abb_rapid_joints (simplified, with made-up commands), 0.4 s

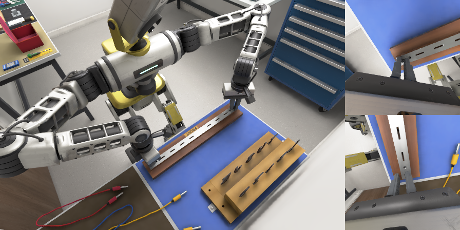R joints 114 46 -117 133 -84 73 -12, 313 -154 780, 1 0 -100, 100 7 1, 16. L joints 111 74 -114 135 91 -83 -154, 309 266 777, 1 0 -100, -56 -83 -1, 9. Torso joints 238. Base. Camera 631 -213 1439, -53 29 -79, 56 83 -7
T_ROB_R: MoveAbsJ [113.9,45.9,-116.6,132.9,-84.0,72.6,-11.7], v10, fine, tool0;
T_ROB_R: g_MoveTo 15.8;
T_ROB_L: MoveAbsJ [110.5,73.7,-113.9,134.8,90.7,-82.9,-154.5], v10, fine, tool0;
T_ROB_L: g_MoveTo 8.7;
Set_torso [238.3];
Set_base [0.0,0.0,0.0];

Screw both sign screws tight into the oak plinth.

T_ROB_R: MoveAbsJ [113.3,45.8,-117.0,132.5,-84.4,72.2,-11.6], v10, fine, tool0;
T_ROB_R: g_MoveTo 0.3;
T_ROB_L: MoveAbsJ [110.1,73.7,-114.2,134.7,90.4,-82.5,-154.4], v10, fine, tool0;
T_ROB_L: g_MoveTo 0.0;
